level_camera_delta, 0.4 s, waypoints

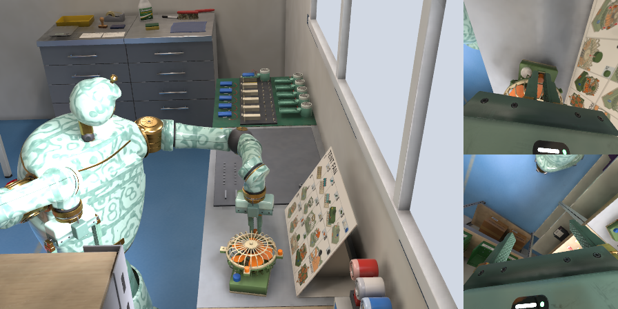R -407 836 965, 0 100 0, 63 0 78, 110. L 40 999 1251, 1 100 0, 98 -1 -18, 12. Base. Camera 1113, -2 50 86, 100 3 0

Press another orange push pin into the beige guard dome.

R501500500 L500496501500500501488 B500500500
